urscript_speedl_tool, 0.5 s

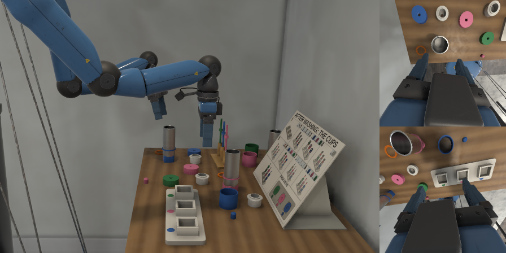R 63 363 1182, 0 100 0, 5 0 -100, 94. L -106 382 1551, 24 97 -5, -17 -1 -99, 69. Base. Camera 586, 1 27 96, 100 -3 0

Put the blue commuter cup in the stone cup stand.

speedl(in_tool([0.000, 0.000, 0.000, 0.00, 0.00, 0.00]), a=5) # right
rq_move(0) # right
speedl(in_tool([0.027, -0.021, 0.045, 0.00, 0.08, 0.06]), a=5) # left
rq_move(68) # left
set_base([0.000, 0.000, 0.000])
